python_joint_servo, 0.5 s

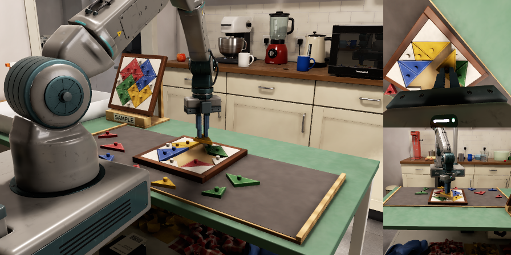R joints 15 48 20 94 -23 43 -27, 614 -15 79, -1 -1 -100, 68 -73 0, 10. Torso joints 541. Base. Camera -332 -496 423, 84 46 -29, 48 -88 0
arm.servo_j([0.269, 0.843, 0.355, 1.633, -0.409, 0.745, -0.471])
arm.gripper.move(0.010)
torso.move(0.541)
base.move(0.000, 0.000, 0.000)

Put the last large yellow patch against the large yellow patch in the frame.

arm.servo_j([0.228, 0.856, 0.337, 1.642, -0.403, 0.711, -0.403])
arm.gripper.move(0.000)
